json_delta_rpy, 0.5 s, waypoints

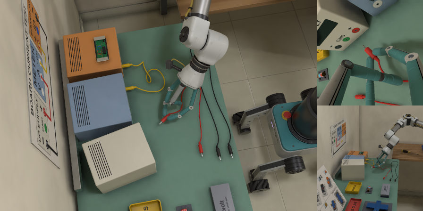R 650 35 70, 54 43 -72, -57 -44 -69, 37, tips 0 53 155, 9 7 201, -9 6 201. Camera 719 504 1351, -4 -37 -93, -99 15 -2

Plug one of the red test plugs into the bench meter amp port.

{"arm": {"position": {"x": 44.3, "y": -68.5, "z": -7.3}, "rotation": {"roll": -0.3, "pitch": -0.5, "yaw": -30.1}, "grip": 0.13, "thumb": {"thumb_x": 0.0, "thumb_y": -0.1, "thumb_z": 0.2}, "index": {"index_x": -13.7, "index_y": -1.2, "index_z": -4.2}, "middle": {"middle_x": 13.7, "middle_y": -0.9, "middle_z": -4.3}}}
